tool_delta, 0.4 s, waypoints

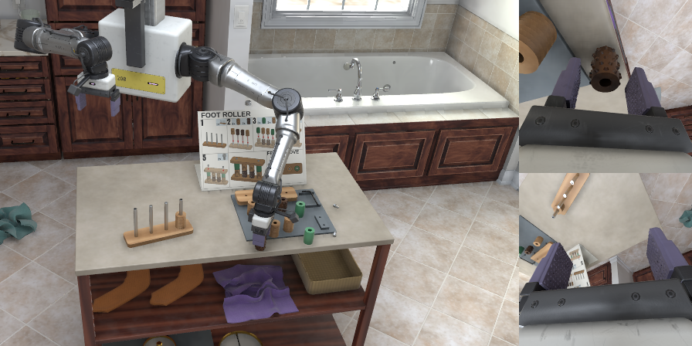R -407 812 1551, 0 100 0, -98 0 21, 94. L 112 1230 1518, 0 100 0, -29 0 -96, 57. Base. Camera 1281, 5 54 84, 100 -9 0

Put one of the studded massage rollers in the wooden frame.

R500500500 L500500499500500501470 B500500500
